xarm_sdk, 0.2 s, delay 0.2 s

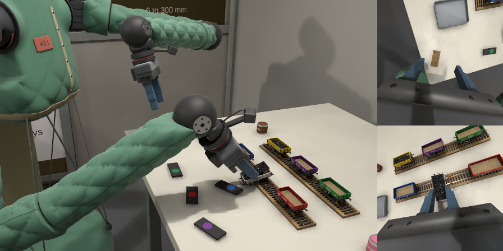R 834 -295 43, 53 40 -74, 52 -85 -9, 26. L 538 -80 102, 29 -6 -95, 15 -98 11, 75. Camera 871 -1019 471, -22 88 -41, 97 25 1
right.set_servo_cartesian([834.0, -294.8, 42.8, -173.4, -41.6, 27.2])
right.set_gripper_position(203)
left.set_servo_cartesian([538.4, -80.5, 101.8, 173.7, -16.2, 10.3])
left.set_gripper_position(581)

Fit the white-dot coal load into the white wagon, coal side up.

right.set_servo_cartesian([831.9, -293.6, 41.6, -179.7, -41.6, 29.5])
right.set_gripper_position(173)
left.set_servo_cartesian([538.3, -80.3, 101.9, 173.7, -16.2, 10.3])
